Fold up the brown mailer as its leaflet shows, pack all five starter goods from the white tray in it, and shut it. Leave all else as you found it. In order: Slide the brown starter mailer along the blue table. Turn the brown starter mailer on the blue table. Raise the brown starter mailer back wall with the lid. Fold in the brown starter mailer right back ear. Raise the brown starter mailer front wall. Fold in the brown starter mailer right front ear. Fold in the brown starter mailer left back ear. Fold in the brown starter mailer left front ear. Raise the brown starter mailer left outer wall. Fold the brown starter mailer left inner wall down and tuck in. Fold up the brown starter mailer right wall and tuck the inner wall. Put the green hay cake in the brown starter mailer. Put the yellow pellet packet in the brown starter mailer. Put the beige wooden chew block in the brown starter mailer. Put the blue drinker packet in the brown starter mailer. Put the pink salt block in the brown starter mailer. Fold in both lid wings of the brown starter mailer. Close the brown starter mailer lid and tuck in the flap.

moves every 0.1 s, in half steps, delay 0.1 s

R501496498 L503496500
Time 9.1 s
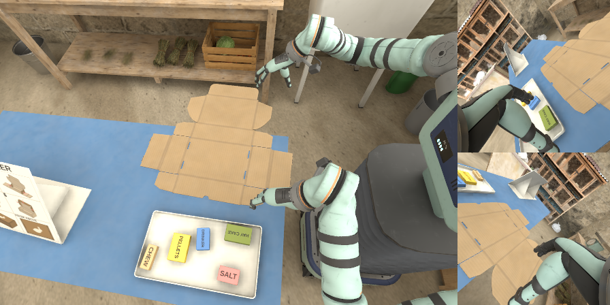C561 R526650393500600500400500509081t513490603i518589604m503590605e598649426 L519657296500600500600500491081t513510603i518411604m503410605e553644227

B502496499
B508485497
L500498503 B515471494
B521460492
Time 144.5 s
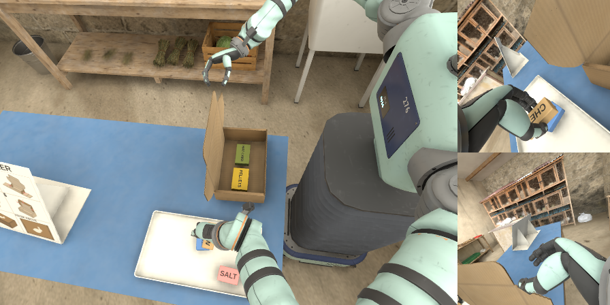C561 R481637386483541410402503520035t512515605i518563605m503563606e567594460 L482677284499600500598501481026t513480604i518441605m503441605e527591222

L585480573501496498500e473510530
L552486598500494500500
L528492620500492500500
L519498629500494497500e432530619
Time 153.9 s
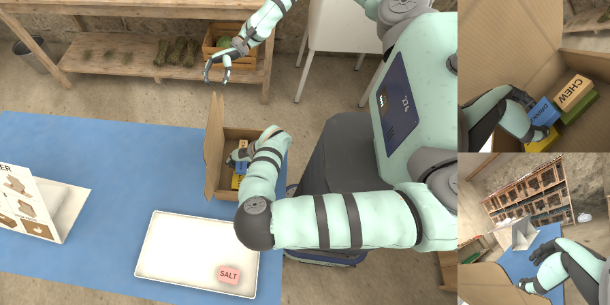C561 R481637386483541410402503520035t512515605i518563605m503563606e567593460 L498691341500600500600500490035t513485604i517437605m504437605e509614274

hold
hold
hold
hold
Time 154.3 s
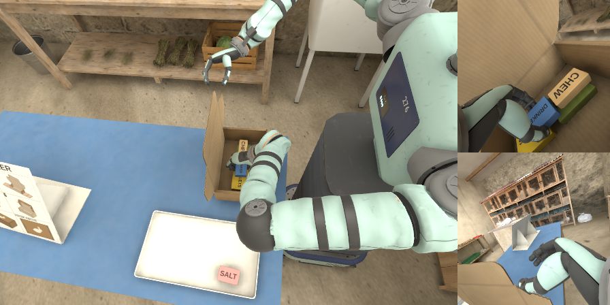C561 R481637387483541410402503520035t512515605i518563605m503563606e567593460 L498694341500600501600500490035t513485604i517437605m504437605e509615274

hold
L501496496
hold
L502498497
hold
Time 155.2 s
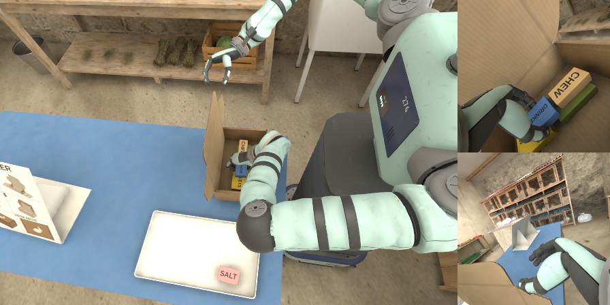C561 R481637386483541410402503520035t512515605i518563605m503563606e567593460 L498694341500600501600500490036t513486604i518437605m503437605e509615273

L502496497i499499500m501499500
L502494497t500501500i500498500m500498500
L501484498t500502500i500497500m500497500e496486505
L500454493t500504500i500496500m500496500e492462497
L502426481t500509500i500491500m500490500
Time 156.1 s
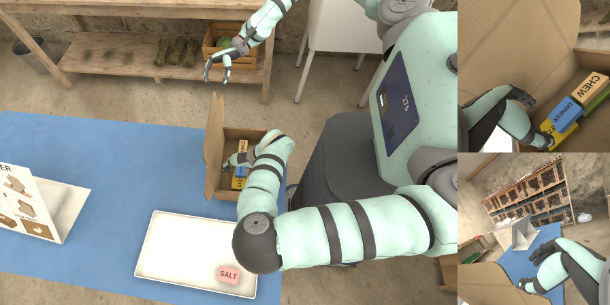C561 R481637387483541410402503520035t512515605i518563605m503563606e567593460 L497679327500600500599500489073t513504605i518417606m504418606e510601254

L495496366500504500500e548468379
L496502368498506499500e562472379
L498508369498506499500e572474389
L499512370500506500500e580476402
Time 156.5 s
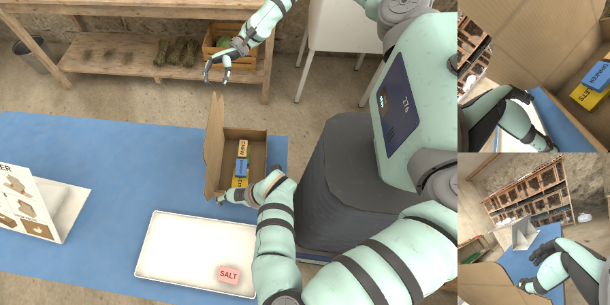C561 R481637386483541410402503520035t512515605i518563605m503563606e567594460 L495679298500600501599500485081t513510603i517412605m503411606e523594228

L499514370500506500500e583474415
L501514368500506500500e585474429
L502514370500506500500e583476442
L501512378499506502500e572480456
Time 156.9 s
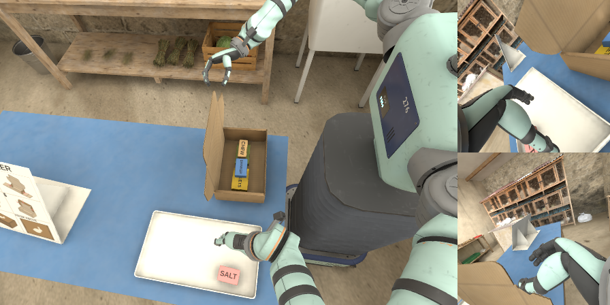C561 R481637386483541410402503520035t512515605i518563605m503563606e567593460 L495682269500600501598500480081t513511603i517412605m503411606e542588211

L500508426e537488480
L501500476e508492496
L500496500498500499500e500502500
Le496502502
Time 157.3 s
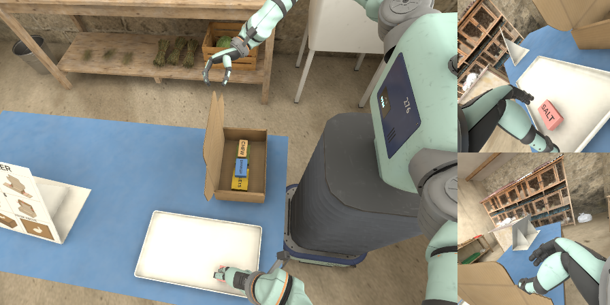C561 R481637386483541410402503520035t512515605i518563605m503563606e567594460 L495684256499600500597501478081t513511603i517412605m503411606e547587208

L503498502
hold
hold
hold
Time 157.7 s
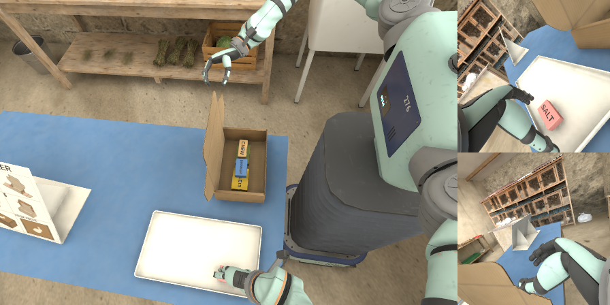C561 R481637386483541410402503520035t512515605i518563605m503563606e567594460 L495684256500600500597500478081t513511603i517412605m503411606e547587208

hold
L500496503
L501496506
hold
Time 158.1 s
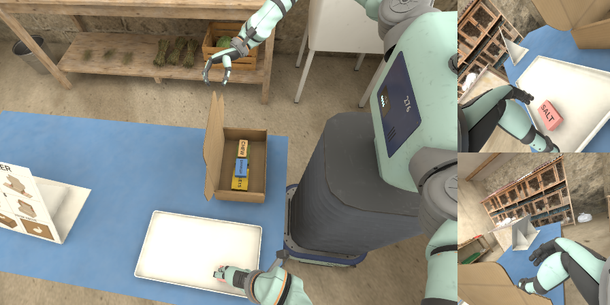C561 R481637386483541410402503520035t512515605i518563605m503563606e567594460 L495684257500600500597500478081t513511603i517412605m503411606e547587208

hold
hold
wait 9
L479520504t500491502i500504501m500503500
L460544507t500486502i500510501m500509500
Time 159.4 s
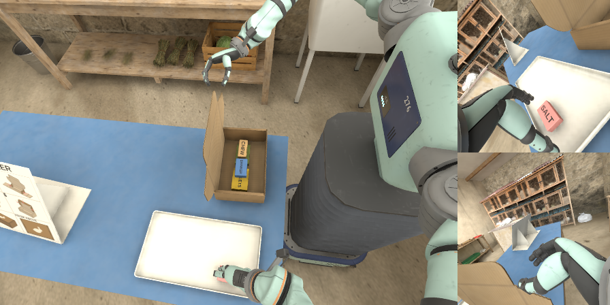C561 R481637386483541410402503520035t512515605i518563605m503563606e567594460 L493686257500600500597500478081t513509603i517413605m503411606e545588209

L467552508t500484501i501511500m500511499
L484550505m500511500
L497540500t500498500i500506499m500506500
L503526500t500499500m500505500
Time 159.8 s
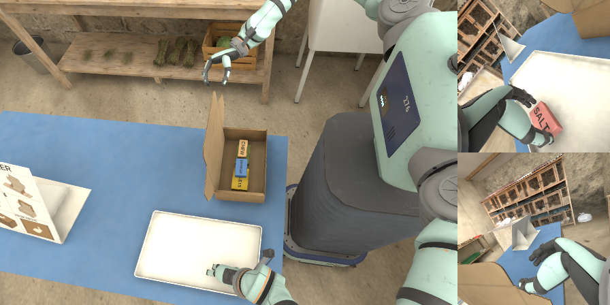C561 R481637386483541410402503520035t512515605i518563605m503563606e567593460 L488697258500600500597500478059t513495605i518425605m503424605e539597213

L504514501t500496500i500501500m501500500
Lt500490500i500503501m500501500
Lt500486499i500506500m500502500
Li500508500m500503500
Lt501488499m500504500
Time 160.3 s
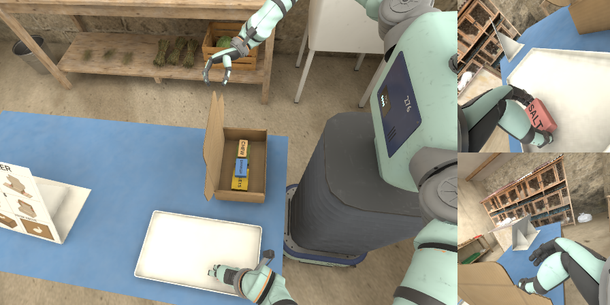C561 R481637386483541410402503520035t512515605i518563605m503563606e567594460 L488699258500600500597500478056t512493605i518425605m503424605e538599213

hold
L501492498
L502462501
L501434508e505450496
L507434538500498500500
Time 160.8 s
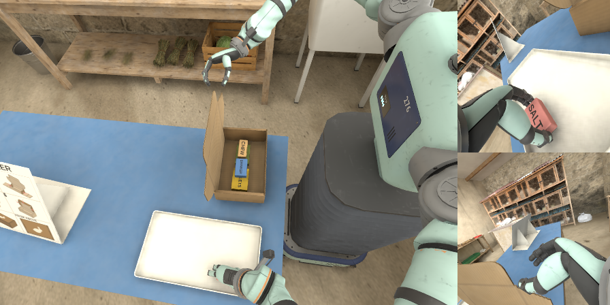C561 R481637386483541410402503520035t512515605i518563605m503563606e567594460 L488694258500600500597500478056t513493605i518425605m503424605e539593212

L513444570500496500500
L514454595500494500500
L516464609501494498500e444502545
L518466613501494498500e436508560
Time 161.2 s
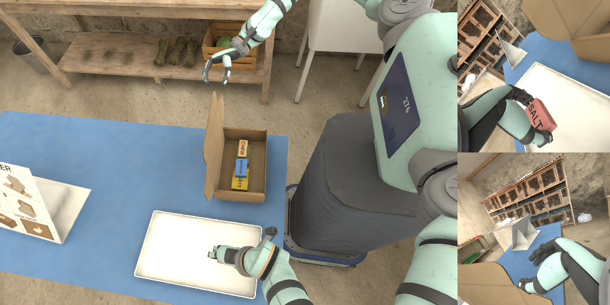C561 R481637386483541410402503520035t512515605i518563605m503563606e567594460 L490683275500600500598500481056t513493605i518425605m503424605e532591218

L517466612500494500500e436512567
L519468612500494500500e434510578
L518470613502494501500e436510590
L515484614502494501500e439518602
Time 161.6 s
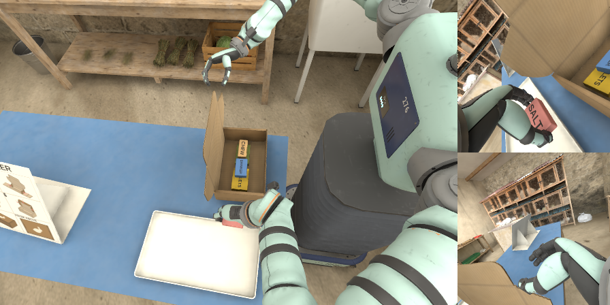C561 R481637386483541410402503520035t512515605i518563605m503563606e567593460 L494676299500600500599500486056t513493605i518425605m503424605e518593235

L513504610500494500500e447530608
L511526593500496500500e463542597
L510548570e479552579
L507560540502498501500e492556551
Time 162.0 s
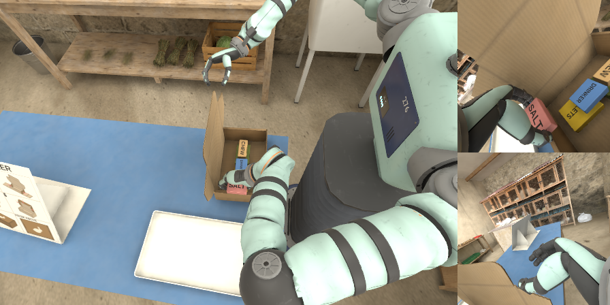C561 R481637387483541410402503520035t512515605i518563605m503563606e567593460 L496680322500600500599500490056t513493605i518425605m503424605e509602256

L504560518e500552530
L502548504
L501532498
L502516497
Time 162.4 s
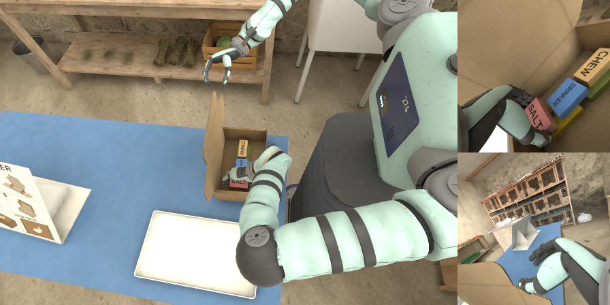C561 R481637386483541410402503520035t512515605i518563605m503563606e567593460 L497692326500600500600500491056t513493605i518425605m503424605e509611260

hold
hold
hold
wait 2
L501496496
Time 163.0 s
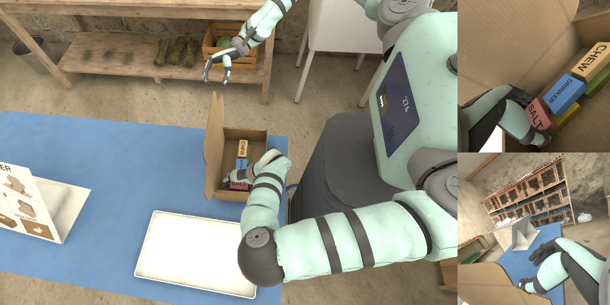C561 R481637386483541410402503520035t512515605i518563605m503563606e567593460 L497694326500600500600500490056t513493605i518425605m503424605e510611260

hold
L502498497
hold
hold
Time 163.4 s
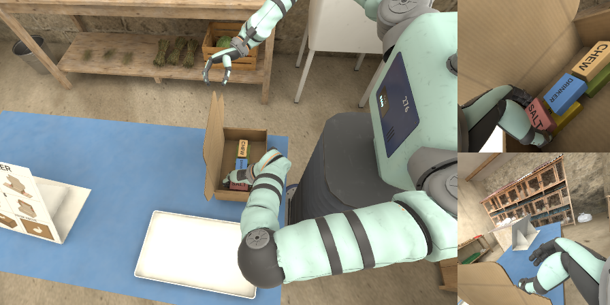C561 R481637386483541410402503520035t512515605i518563605m503563606e567593460 L497694326500600500600500490056t513493605i518425605m503424605e510611260

Lt501491500i500506501m500503500
L501498498t500497500i500502500m500501500
Lt500501500i500499500m500499500
L501496498t500501500
L501492498t500502500i500498500m500498500
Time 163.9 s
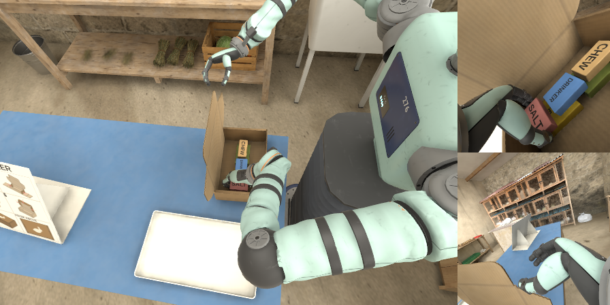C561 R481637386483541410402503520035t512515605i518563605m503563606e567593460 L497694326500600500600500490058t513495605i518424605m503424606e510611260

L502484497t500502500i500498500m500497500
L504454495t500507500i500495500m500494500
L504428488503500500500i500497500m500497500e497448478
L508432469520498497500e512452434
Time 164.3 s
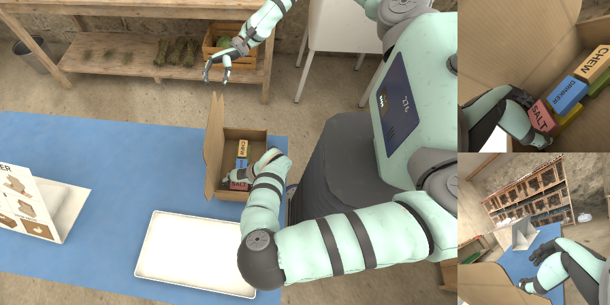C561 R481637386483541410402503520035t512515605i518563605m503563606e567593460 L497687325500600501600500490066t513499605i518420605m503419606e509605257

L515450449538494496500e534472391
L525468436553490492500
L530484435559490491500
L521492458541494495500
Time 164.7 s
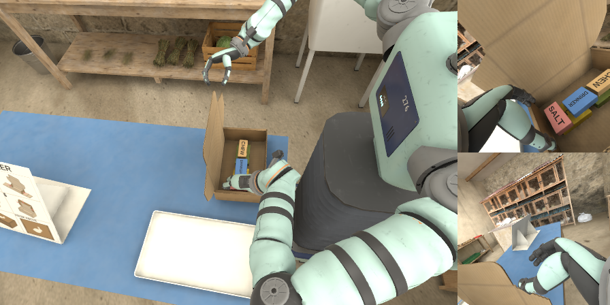C561 R481637386483541410402503520035t512515605i518563605m503563606e567593460 L501678315503595531600498495070t513502605i518420605m503419606e521603231

hold
hold
L500500503
R502498497t501503500i500497500m500496500 L503500500t500497500i500502500m500502500
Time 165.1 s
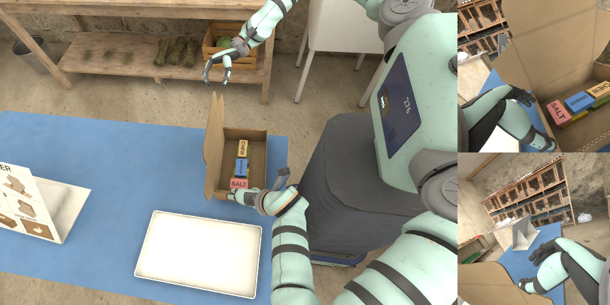C561 R481637386483541410402503520035t512515605i518563605m503563606e567594460 L502677312504591542600498497070t513502605i518420605m503419606e524604227

R507496473500496503500t501505500i500494500m500494500 L504510498t500492500i500508500m500508500
R510496450501492506500t501505500m500494500 L505518496t500488500i500512500m500511500
R504498441t500505500i500494500m500494500 L504518498t500489500i500511500m500512500
R500498443t500505500i500494500m500494500 L503516500t500489500i500511500m500512500
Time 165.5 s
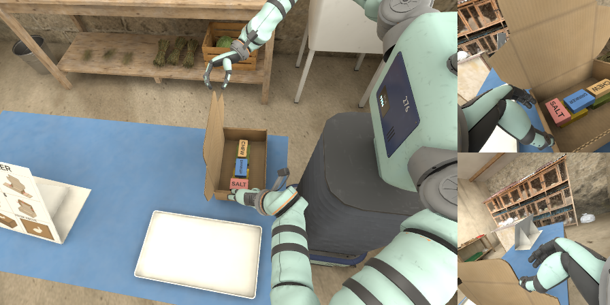C561 R482638379485541410401500517025t513520605i518558606m503557606e562592458 L503680312504591542600498497053t513494605i518429605m503427606e524606227

R498498456t500505500i500494500m500494500 L500512500t500490500m500511500
R498496469t500505500i500494500m500493500 L500508500t500495500i500505500m500506500
R502496481t500505500i500494500m500493500 L503506500t499497500i500504500m500504500
R501498488t500505500i500494500m500493500 L503508500t499496500
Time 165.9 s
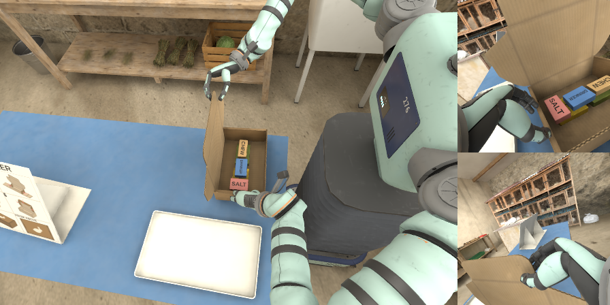C561 R481637371485541410401500517013t513525605i518551606m503550606e555588453 L503682312504590542600497497038t514488605i518437606m503439606e524608227

Rt500505500i500494500m500493499 Lt499495500
Rt500505500i500493500
R502498501500500507500t500506499 Lt498494500
R503498500501500518500t500504499
